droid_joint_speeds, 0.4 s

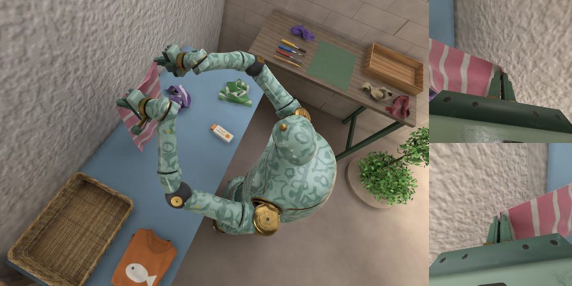R joints 122 21 -83 75 78 -86 -8, 718 -120 498, 90 -1 -44, -44 0 -90, 3. L joints 104 15 -52 75 65 -103 -16, 717 122 500, 90 0 -44, 44 0 90, 4. Torso joints 275. Base. Camera 295 417 1148, 8 -43 -90, -90 -42 12

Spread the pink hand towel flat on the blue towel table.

[-0.15, -0.14, 0.00, -0.40, -0.33, 0.42, -0.28, 1.00, -0.02, -0.13, -0.10, -0.42, -0.39, 0.60, -0.29, 1.00, 0.000, 0.000, 0.000, 0.000]
